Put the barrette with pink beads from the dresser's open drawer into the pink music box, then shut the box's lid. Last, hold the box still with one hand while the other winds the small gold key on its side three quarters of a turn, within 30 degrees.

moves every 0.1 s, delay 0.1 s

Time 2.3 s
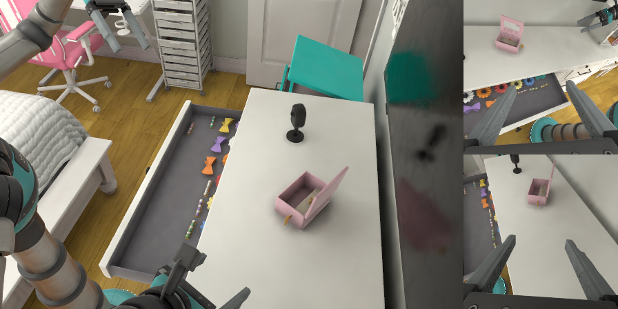C545 R496637316542566562578508438080e417636265 L443606437550562439449464422080e366617477

hold
R500502500 L500502500
R500508500e500508500 L500508500e500508500
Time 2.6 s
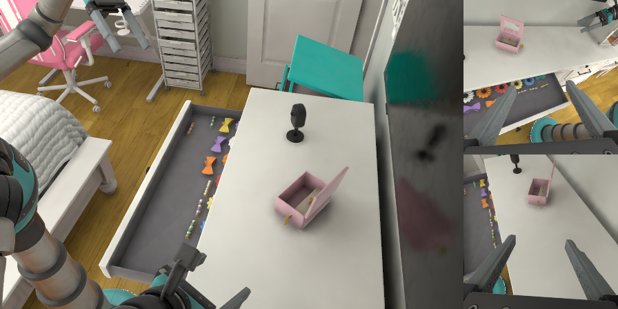C545 R496637316542566562578508438080e417636265 L443606437550562439449464422080e366617477

R500516500e500517500 L500516500e500516500
R500523500e499522500 L500523500e500522500
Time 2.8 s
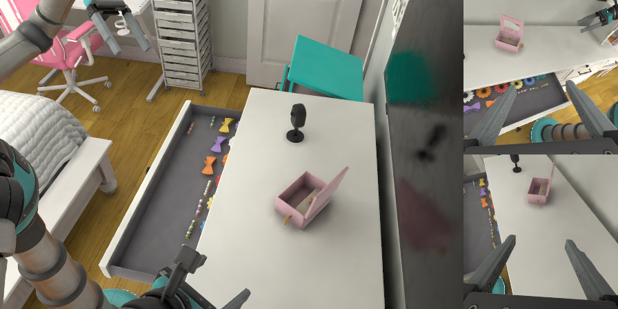C545 R496640316542566562578508438080e417637265 L443608437550562439449464422080e366618477

R500526500e498523500 L500525500e498524500
R500525500e499523500 L500525500e499524500
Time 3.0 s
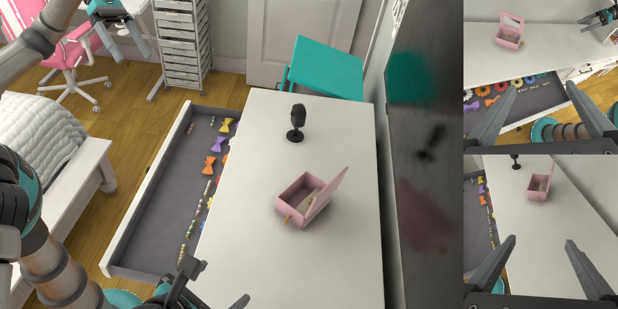C545 R497645316542566562578508438080e417642265 L443613437550562439449464422080e366623477

R500522500e500523500 L500523500e500523500
R500521500e500522500 L500522500e500522500
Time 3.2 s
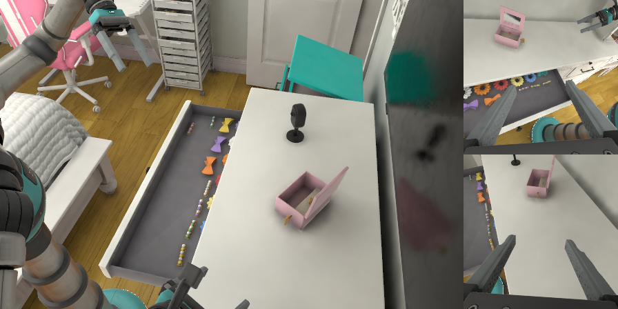C545 R496651316542566562578508438080e417647265 L443619437550562439449464422080e365628477

R500521500e500521500 L500521500e500521500
R500521500e500521500 L500520500e500520500
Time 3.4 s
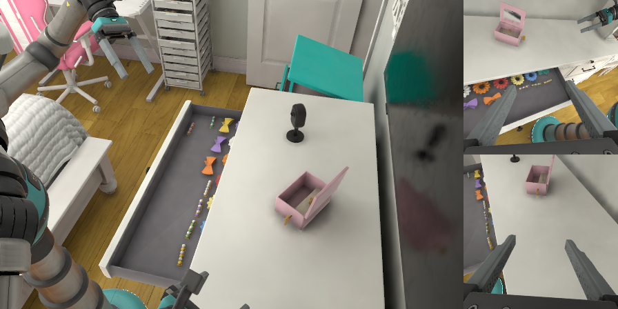C545 R497655316542566562578508438080e417652265 L443624437550562439449464422080e365633477

R500521500e500521500 L500520500e500520500
R500517500e502520500 L500518500e502519500
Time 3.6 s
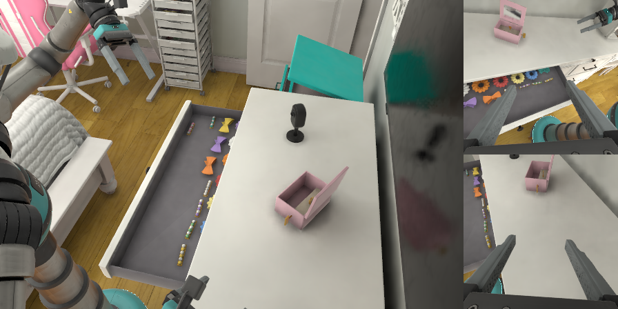C545 R497660316542566562578508438080e417656265 L443628437550562439449464422080e365637477

R500510500e503514500 L500511500e503514500
hold
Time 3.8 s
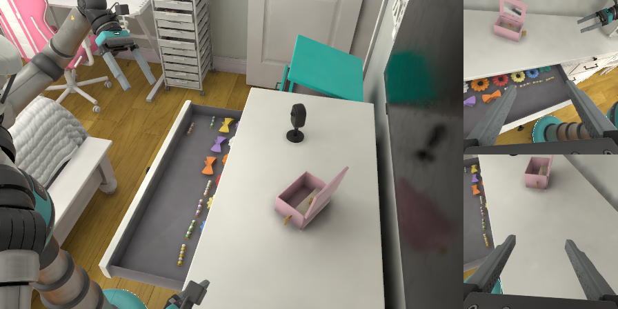C545 R496663316542566562578508438080e417661265 L443632437550562439449464422080e366642477

hold
hold
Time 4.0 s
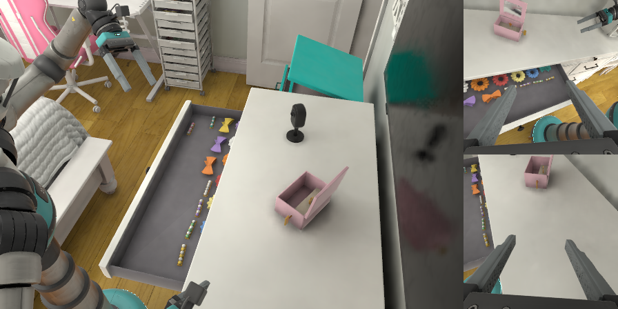C545 R497663316542566562578508438080e417662265 L443632437550562439449464422080e366643477

hold
hold
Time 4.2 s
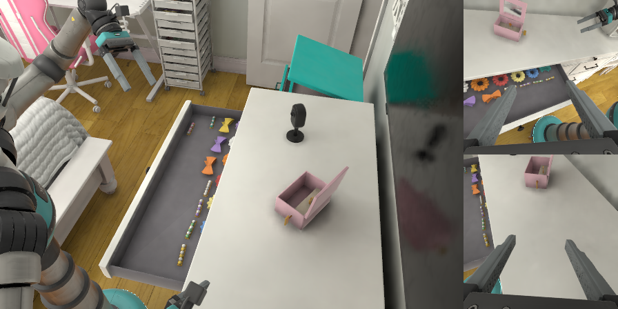C545 R497663316542566562578508438080e417662265 L443632437550562439449464422080e366643477

R501502505501500499500 L501505504501500501500
R504504511502501497500 L502510510502499502500
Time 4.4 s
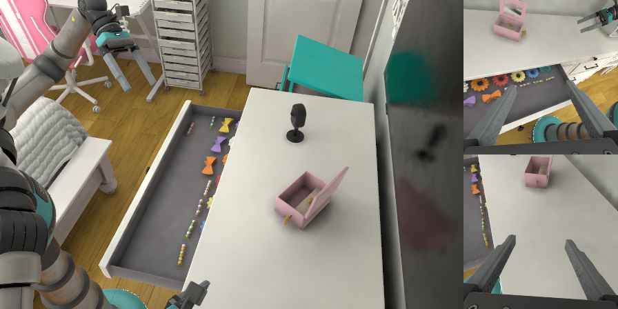C545 R497663316543566562578508438080e417662265 L443632437550562439449464422080e366643477

R507508520504501495500 L505519518504498504500
R510511529506502493500 L507526525506498505500
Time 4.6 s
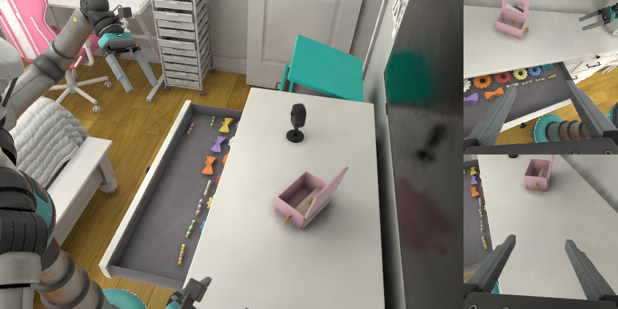C545 R498665321545562564578507438080e417664265 L444636441548565442451465420080e366643477

R514514538508503490500 L509534532508498506500
R517517545510503488500 L510539538509497507500
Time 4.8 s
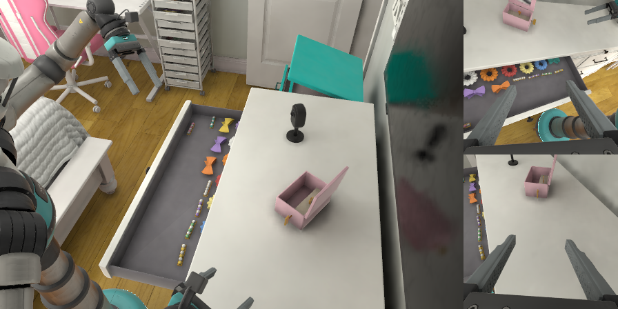C545 R501668329551555566577505436080e416667267 L446643447546570446453468418080e366644477

R518518549511503488500 L511541540510496508500
R518517550511503488500 L511541540510496508500
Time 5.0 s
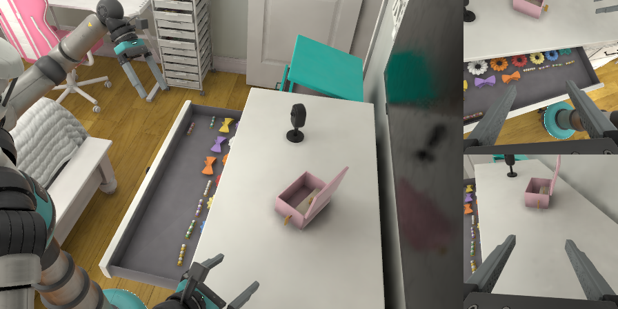C545 R505672339557545569576503435080e416671269 L448652456543577453458471414080e367645477

R518516549509504489500 L511541540510497508500
R518515549507503491460 L511541541510496507500
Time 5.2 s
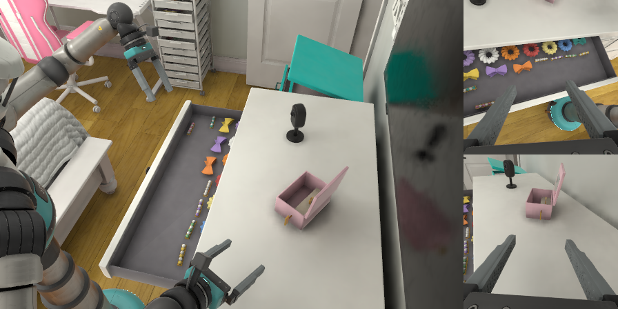C545 R509676350562536570574502433080e419675271 L451661465540582459461475411080e370645476

R520511548502502496460 L511541541511496507500
R522507545497502501460 L510539539510496507500
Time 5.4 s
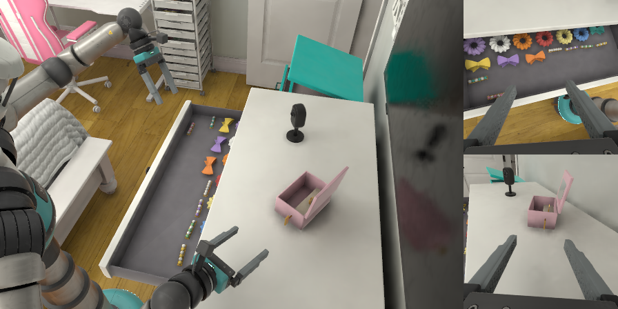C545 R511678358564531570574501433072e421676273 L452667471537586465464478409080e371645476

R521502538493502505465e550489517 L509533533508497506500
R518500528491502508500e548478514 L507526527507497505500
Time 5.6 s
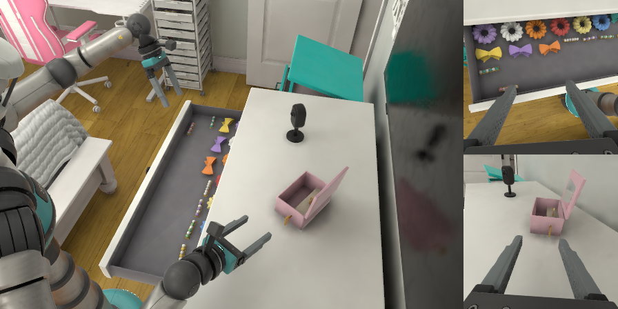C545 R517679370564536568573500432050e436676280 L455677481533590472468483407080e376646474

R516499522491501509500e544477516 L505522522507498504500
R517499520491501509500e539486525 L505522520506498504500
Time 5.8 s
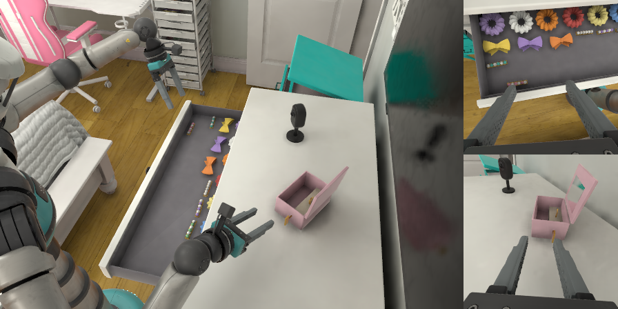C545 R519679373562543566572500431036e441673281 L456680485531592476469486406080e377645474

R517498520490501509500e536498536 L505523519506498504500
R516497522489501510500e534501543 L505523517506498504500
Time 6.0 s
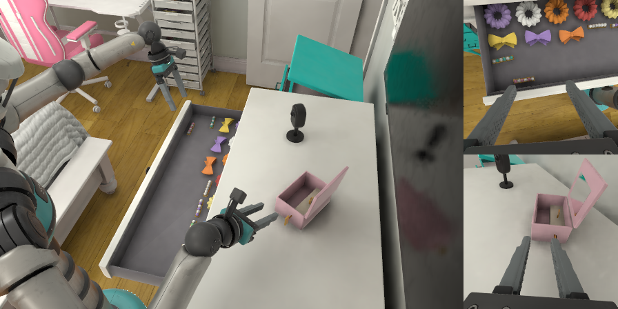C545 R523678378559551562572501431033e449670286 L457685489528594481471489405080e380646473

R514497523490501510500 L504524516506497504500
R516495524490501510500 L503525514506497504500
